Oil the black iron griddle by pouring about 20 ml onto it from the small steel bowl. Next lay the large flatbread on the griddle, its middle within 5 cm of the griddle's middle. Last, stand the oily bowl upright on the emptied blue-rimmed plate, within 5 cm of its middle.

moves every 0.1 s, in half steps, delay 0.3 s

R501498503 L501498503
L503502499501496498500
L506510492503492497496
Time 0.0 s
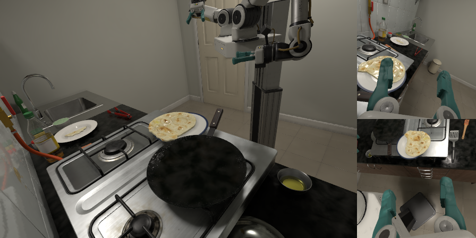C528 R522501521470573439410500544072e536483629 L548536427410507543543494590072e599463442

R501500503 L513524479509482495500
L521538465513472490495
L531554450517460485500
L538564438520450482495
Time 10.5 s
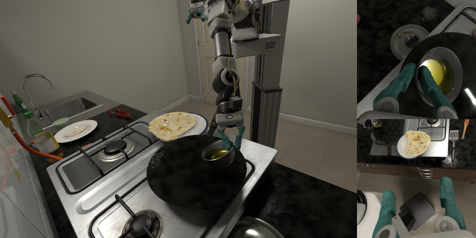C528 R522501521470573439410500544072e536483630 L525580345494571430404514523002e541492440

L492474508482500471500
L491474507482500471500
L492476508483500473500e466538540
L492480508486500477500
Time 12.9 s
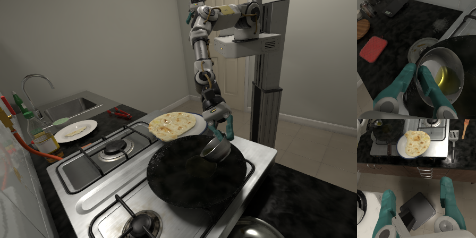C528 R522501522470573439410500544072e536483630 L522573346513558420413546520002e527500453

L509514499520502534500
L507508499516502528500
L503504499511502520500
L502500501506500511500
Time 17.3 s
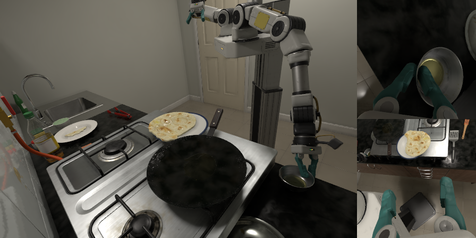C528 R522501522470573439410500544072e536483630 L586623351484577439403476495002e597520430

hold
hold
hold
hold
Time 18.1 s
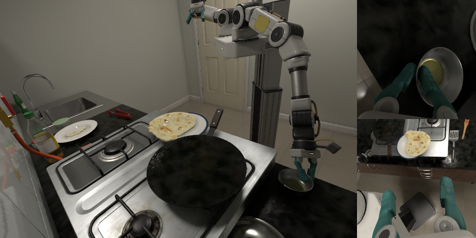C528 R523501522470573439410500544072e536483630 L586626351484577438403476495002e597524431

L500498504500500500518
hold
L500494506
L500486511
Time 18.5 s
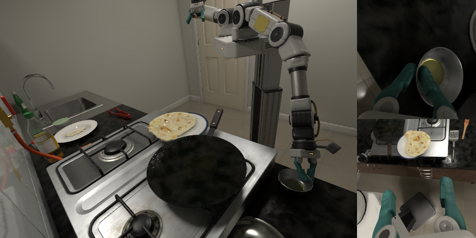C528 R522501521470573439410500544072e536483630 L585626351484577438403476495002e597524431

L502472520
L505458530
L504440536e492410484
L502422542e495396487
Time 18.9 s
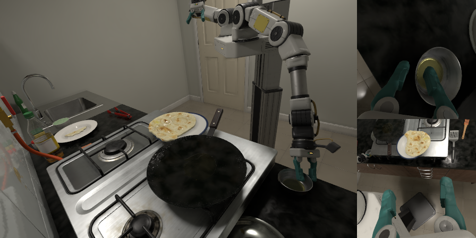C528 R523501522470573439410500544072e536483630 L585626352484577438403476495024e596522430

L494402545498496504500e493382497
L481388546500494506500
L461382553499490513500
L445380560498486516500
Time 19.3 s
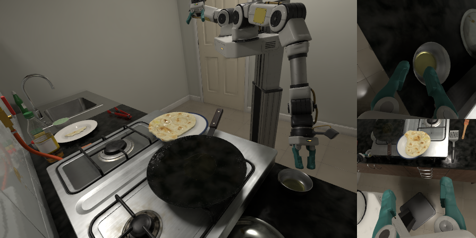C528 R522501521470573439410500544072e536483630 L586616358484577438403476495024e594506427

L424384568497482523500e464384535
L409394575496480526503e459396542
L393408581496478526500e451412545
L387422585496476526500e441428545
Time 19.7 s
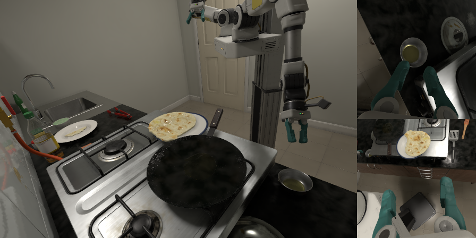C528 R523501521470573439410500544072e536483630 L581594367483575436405469489024e589482430

L377436588496476526500e435444542
L371446592495478528500e432458539
L368456595495478528500e429472536
L367464597496478526500e426484532
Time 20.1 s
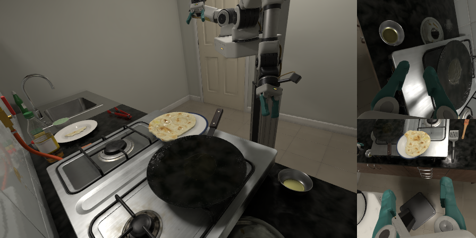C528 R522501522470573439410500544072e536483630 L562576381481570431414454477026e580464438

L369472598496476526500e421498528
L368478599496476526500e421510524
L368484601496476526500e418522520
L369490602496478526503e416534520
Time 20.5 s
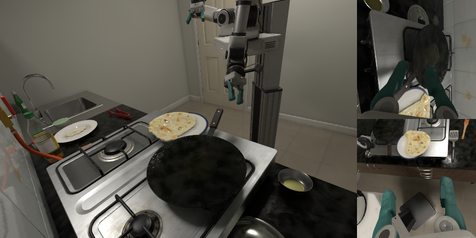C528 R522501522470573439410500544072e536482629 L538567398480564426428439467027e567458445

L374498602494478526503e412548520
L376502602494478526500e408558523
L378510603496476526500e408568529
L376516602495476528500e405578541
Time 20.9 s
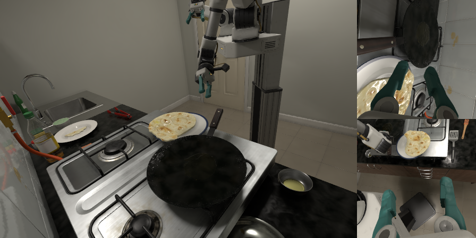C528 R522501522470573439410500544072e536482629 L513564416482558421445427459027e552461449

L381528600496478526500e408592551
L382538598494478526500e413602564
L393552588495480524500
L403562577495482524500
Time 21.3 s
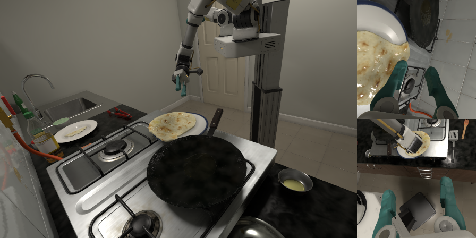C528 R522501522470573439410500544072e536482629 L489566435486553416465418455030e534473454

L421570556496486520500
L436576539498490516500
L454572518497494512500
L466564508498498510500
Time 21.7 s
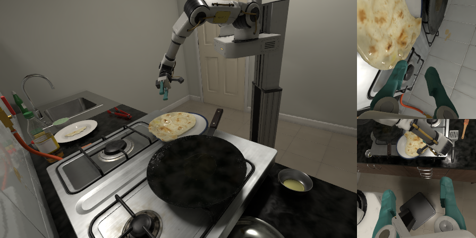C528 R522501522470573439410500544072e536483629 L468575452491548413484413454030e519494467

L480546502500500506500
L487530499
L493514497
hold
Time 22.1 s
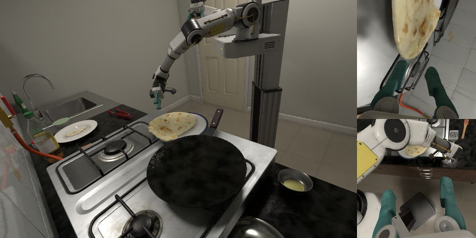C528 R522501522470573439410500544072e536483629 L458589457493545411495411455030e515512480

hold
L503498499
hold
hold
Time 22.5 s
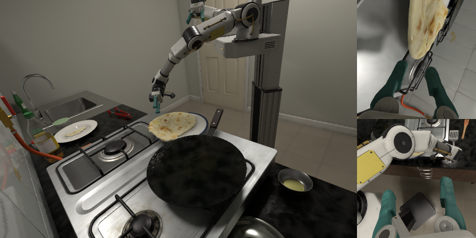C528 R522501522470573439410500544072e536483629 L456593458493545411496411455030e516518483

hold
L505498498
hold
hold
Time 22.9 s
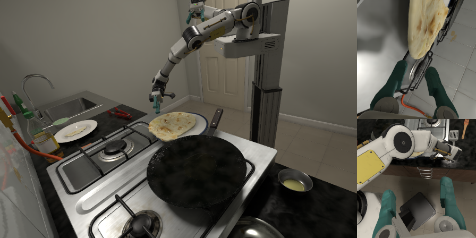C528 R522501522470573439410500544072e536483629 L456594457492545411496411455030e516517482

hold
L500504494
L502510486499498502500
L500520474
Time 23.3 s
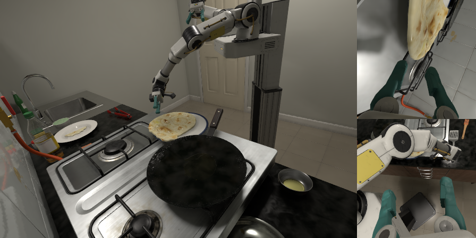C528 R522501522470573439410500544072e536483629 L456594457492545411495411455030e516517482

L500524468
L500520463
L500514463
L499508465
